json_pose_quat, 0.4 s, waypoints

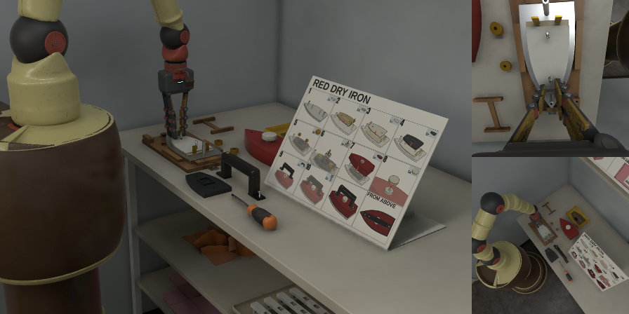R 463 58 51, 0 0 -100, -99 17 0, 21. Base. Camera -667 -1412 701, 63 68 -37, 74 -68 1
{"arm": {"position": [0.463, 0.058, 0.051], "rotation": [0.001, -0.645, 0.764, -0.001], "gripper": 0.021}, "base": [0.000, 0.000, 0.000]}

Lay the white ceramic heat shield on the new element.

{"arm": {"position": [0.464, 0.058, 0.050], "gripper": 0.034}}
